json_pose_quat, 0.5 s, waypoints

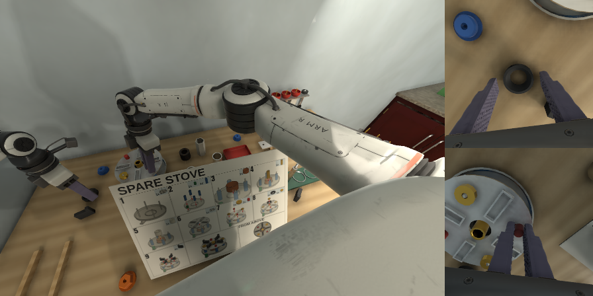R 534 89 906, -8 19 -98, -92 -40 -1, 15. L 560 328 855, 0 0 -100, -78 -62 0, 66. Base. Head -24 49. Camera 139 -32 1369, 60 -27 -75, -41 -91 0
{"right": {"position": [0.534, 0.089, 0.906], "rotation": [0.059, -0.831, 0.547, 0.085], "gripper": 0.015}, "left": {"position": [0.560, 0.328, 0.855], "rotation": [0.001, -0.900, 0.435, 0.000], "gripper": 0.066}, "base": [0.000, 0.000, 0.000], "head": [-0.418, 0.849]}

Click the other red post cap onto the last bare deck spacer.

{"right": {"position": [0.535, 0.088, 0.888], "rotation": [0.054, -0.834, 0.542, 0.085], "gripper": 0.000}, "left": {"position": [0.561, 0.328, 0.840], "rotation": [0.002, -0.900, 0.436, -0.003]}, "base": [0.000, 0.000, 0.001]}
